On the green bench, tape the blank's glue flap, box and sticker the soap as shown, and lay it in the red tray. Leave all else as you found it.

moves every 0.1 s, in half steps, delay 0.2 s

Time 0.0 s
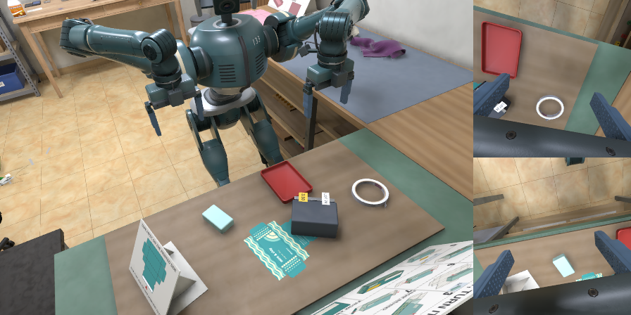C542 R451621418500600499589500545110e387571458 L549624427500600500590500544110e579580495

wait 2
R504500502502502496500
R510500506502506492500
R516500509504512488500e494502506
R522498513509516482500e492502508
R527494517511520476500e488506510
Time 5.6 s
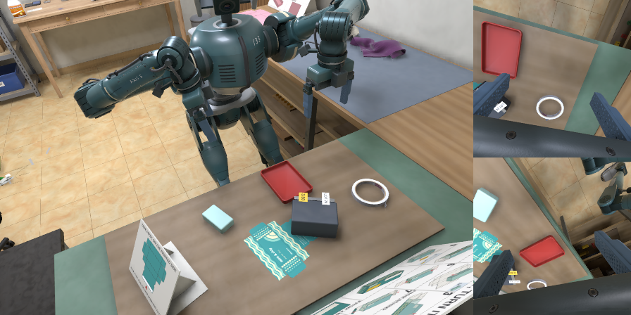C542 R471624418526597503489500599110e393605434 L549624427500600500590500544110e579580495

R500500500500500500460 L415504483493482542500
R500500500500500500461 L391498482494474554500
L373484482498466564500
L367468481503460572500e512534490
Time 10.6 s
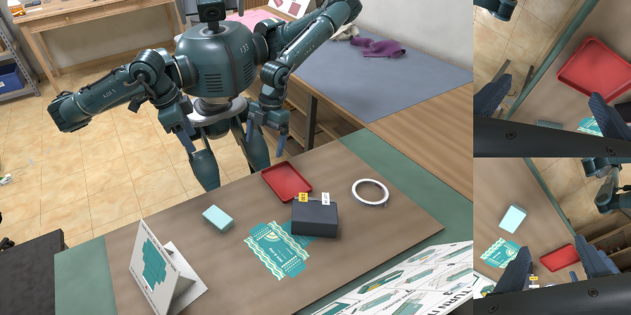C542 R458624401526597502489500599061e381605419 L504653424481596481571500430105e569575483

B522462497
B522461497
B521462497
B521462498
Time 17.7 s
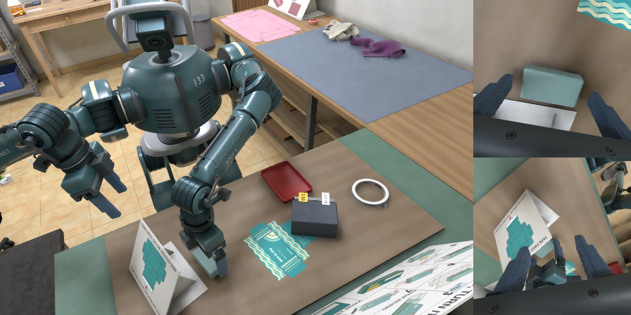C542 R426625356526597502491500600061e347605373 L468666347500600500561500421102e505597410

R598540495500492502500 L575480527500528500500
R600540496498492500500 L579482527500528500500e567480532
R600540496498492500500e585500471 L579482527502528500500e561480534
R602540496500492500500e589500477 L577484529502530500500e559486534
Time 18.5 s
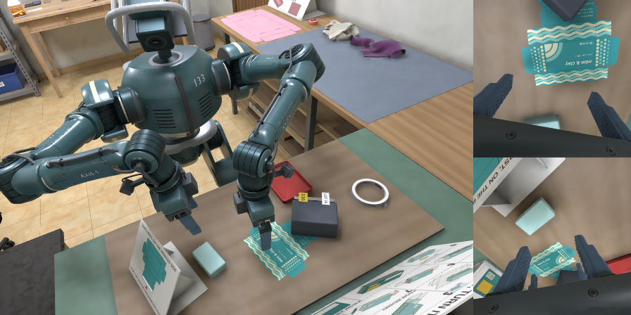C542 R466641354522597505479500598061e379605361 L499656358500600500524500403102e531588423

R602540496498492500500 L579484529502528500500e547498542
R602540496500492500500 L577482529500530500500
R600540494500492500500 L575482527500528500500
R598538493498492500500 L571484525500526500500
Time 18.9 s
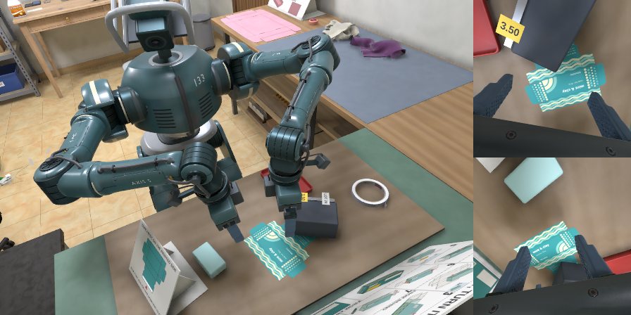C542 R487649353521598506473500596061e400608360 L515653364500600500503500400102e542587432

R588534495498492500500 L561488522502522500500
R568526496498494500500 L545490516500518498500e515496523
R542516497 L528494509500510498500
R518506497
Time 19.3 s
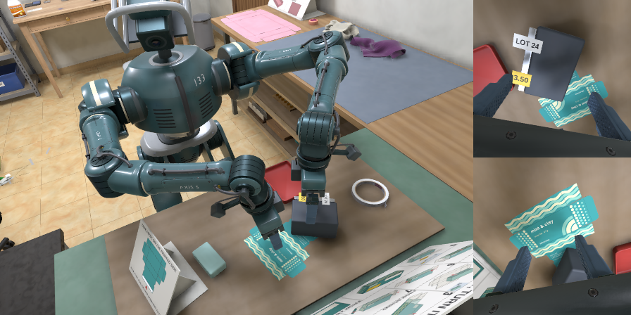C542 R507657352519598508467499594061e422612366 L529649368499600500485500401102e551589440

hold
hold
hold
R504520498 L502518500
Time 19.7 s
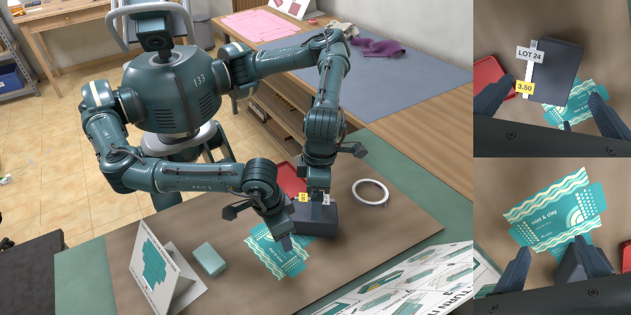C542 R511658351520598507467500594061e429613369 L532649369500600500482500402102e551588442

R506542498 L504534500
R508556498 L506544500
R510552498 L504544500
R506538498e508510502 L502544502
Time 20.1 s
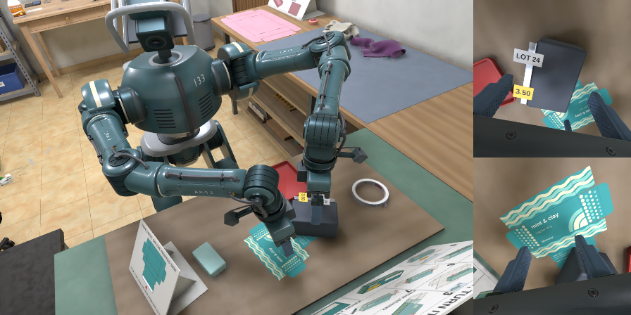C542 R511664351520598507467500594061e429615369 L532653369500600500482500402102e552590441

R502524498e502502502 L500540500
R500512498e500504500 L500534500
R500510500 L500528500
R500508500 L500518500
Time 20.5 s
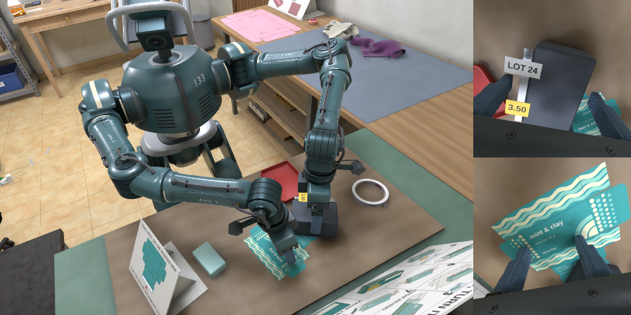C542 R512671351520598507467500594061e430618370 L533662369500600500482500402102e553594441

hold
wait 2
L500500500500500500468
hold
hold
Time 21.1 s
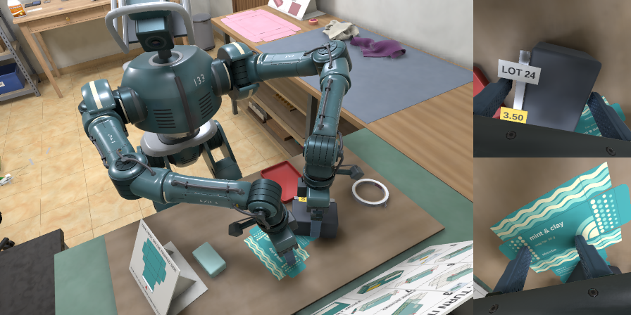C542 R512672351520598507467500594061e430619370 L533665369500600500482500402102e554595440

hold
hold
hold
hold
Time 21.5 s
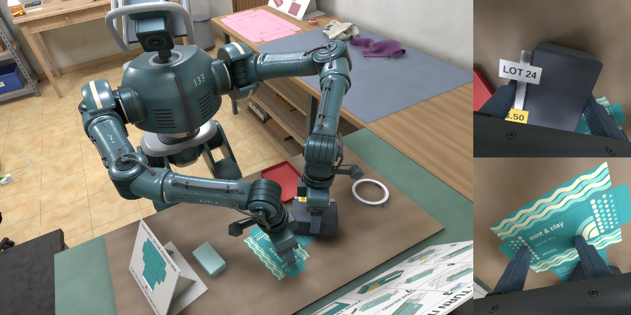C542 R512672351520598507467500594061e430619370 L533665370500600500482500402080e554595440

hold
L500494498
L500488498
L500482498
R496506502 L500478498
R472506507500502500500
R443506516500506500500
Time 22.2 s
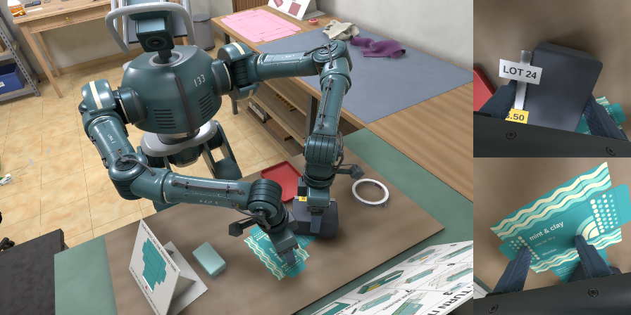C542 R512672351520598507467500594061e430619370 L533664370500600500482500402080e554595440

R421506525500510502500 L498482498
R415506537500512502500 Le496488500
R420506555500512502500
R428506568502510502500
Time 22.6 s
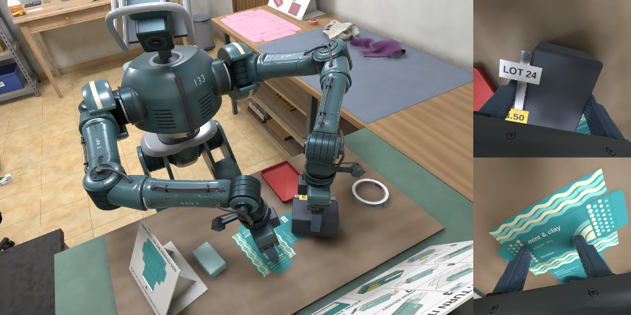C542 R501672354520598505472501596060e418619364 L533663369500600500482500402080e554595440

R435506576502510502500e440494486 L500492502
R439506580500510502500
R439506582500508502500
R439506580502506502500
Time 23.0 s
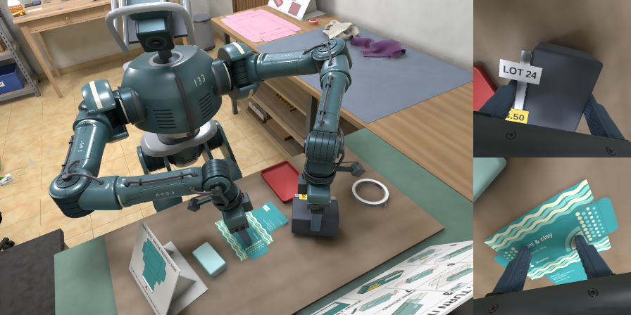C542 R487672368521598504480501598061e402618360 L533663369500600500482500402080e553594440

R439506578
R439506578
R448506566500502500500
R458506553e482496499
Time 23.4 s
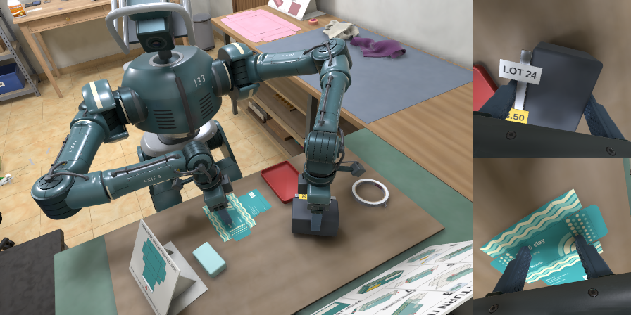C542 R475672384521598503483500599060e394617359 L533662369500600500482500402080e553594441

R475506531
hold
hold
hold
